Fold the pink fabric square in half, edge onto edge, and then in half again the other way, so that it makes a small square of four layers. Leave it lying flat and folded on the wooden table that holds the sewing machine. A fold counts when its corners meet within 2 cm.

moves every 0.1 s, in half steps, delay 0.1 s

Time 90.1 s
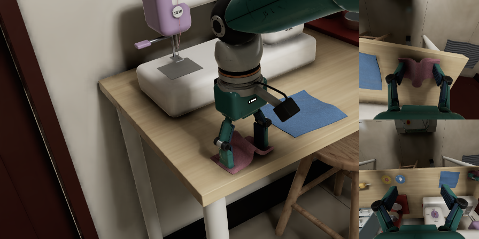C533 R597559416500600500413500452096e659503380 L513616390500600500419500441063e555532337

L503508498499500498490
L503508498500500500490
hold
L502510496499500498500
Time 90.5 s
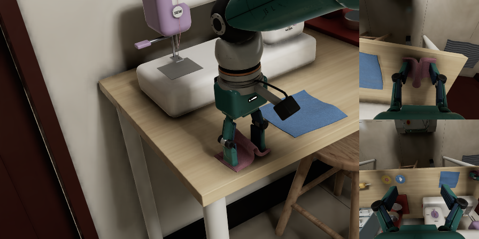C533 R597559416500600500413500452096e659503380 L513615390500600500419500442046e555531336

L500508497
hold
hold
L502508496499500498492
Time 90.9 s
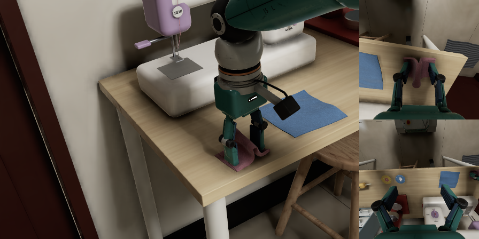C533 R597559416500600500413500452096e659503380 L513615389500600500419500442046e555531336

hold
hold
hold
L502510499500500500492
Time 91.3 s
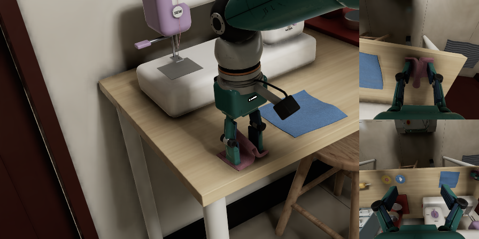C533 R597559416500600500413500452096e659503380 L513615389500600500419500442038e555531336

L502508499
hold
hold
L503508498499500498492
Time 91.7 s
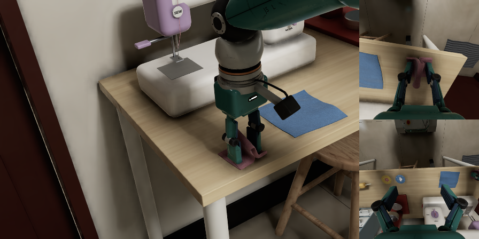C533 R597559416500600500413500452096e659503380 L513614389500600500419500442031e555531336

hold
L502508499
hold
L502508499499500498494
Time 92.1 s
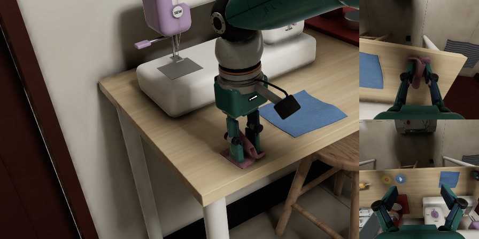C533 R597559416500600500413500452096e659503380 L513614389500600500419500442024e555531336

hold
hold
L502506499500500500500
hold
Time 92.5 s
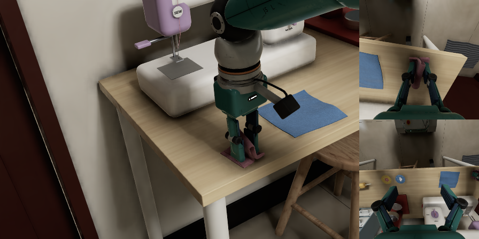C533 R597559416500600500413500452096e659503380 L513614389500600500419500442018e555531337

hold
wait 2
L500506497500500500492
hold
hold
